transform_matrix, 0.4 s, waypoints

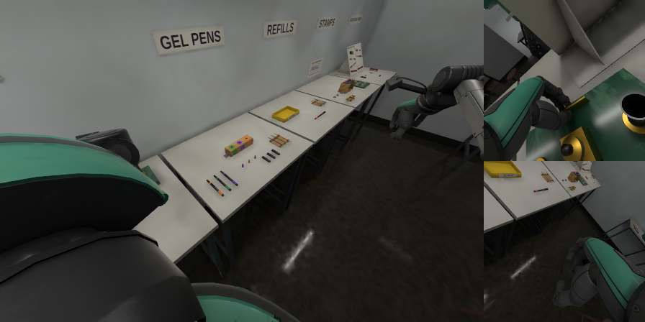R 727 -93 268, 0 -1 -100, 100 9 0, 26, tips 16 19 107, 16 76 108, 6 43 75, -10 40 66, -22 39 60. L 108 675 46, -3 -5 -100, 26 96 -6, 0, tips 15 -40 124, 23 -54 125, 6 -54 125, -10 -43 56, -22 -42 51. Base. Head 35 42. Camera 80 48 574, 59 43 -68, 57 -82 -2
right matrix: -0.089 0.996 -0.004 0.727 0.996 0.089 -0.008 -0.093 -0.008 -0.004 -1.000 0.268; gripper: 0.026; thumb: 0.016 0.019 0.107; index: 0.016 0.076 0.108; middle: 0.006 0.043 0.075; ring: -0.010 0.040 0.066; little: -0.022 0.039 0.060
left matrix: -0.965 0.263 -0.026 0.108 0.264 0.963 -0.051 0.675 0.011 -0.056 -0.998 0.046; gripper: 0.000; thumb: 0.015 -0.040 0.124; index: 0.023 -0.054 0.125; middle: 0.006 -0.054 0.125; ring: -0.010 -0.043 0.056; little: -0.022 -0.042 0.051
base: 0.000 0.000 0.000
head: 0.611 0.732

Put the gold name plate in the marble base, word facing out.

right matrix: -0.089 0.996 -0.004 0.728 0.996 0.089 -0.008 -0.093 -0.007 -0.005 -1.000 0.267; gripper: 0.027; thumb: 0.016 0.018 0.107; middle: 0.006 0.043 0.074; little: -0.021 0.039 0.060
left matrix: -0.965 0.262 -0.028 0.109 0.263 0.963 -0.050 0.675 0.013 -0.055 -0.998 0.045; gripper: 0.004; thumb: 0.015 -0.037 0.123; index: 0.023 -0.057 0.126; middle: 0.006 -0.056 0.125; ring: -0.010 -0.042 0.056
head: 0.611 0.729
